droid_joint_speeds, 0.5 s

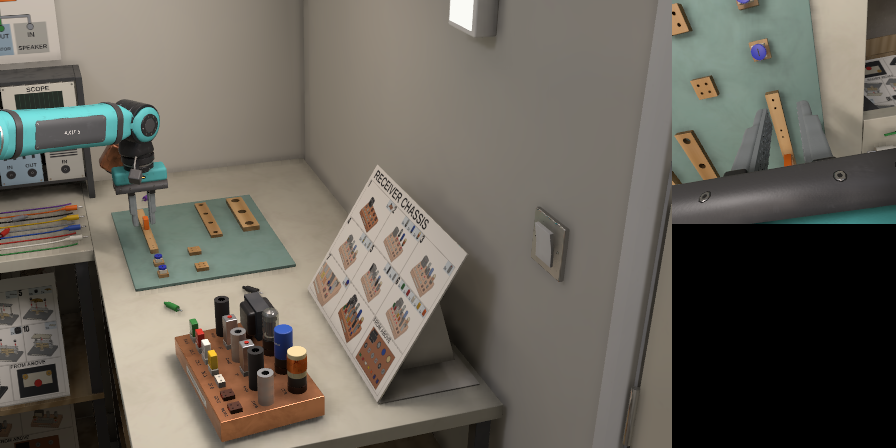R joints 29 -2 103 0 79 -54, 566 -277 98, 0 0 -100, -43 90 0, 26. Base. Camera -1236 -869 948, 90 8 -42, 9 -100 0

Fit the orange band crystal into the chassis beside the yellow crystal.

[-0.18, 0.22, -0.20, 0.01, -0.03, 0.20, 0.77, 0.000, 0.000, 0.000]
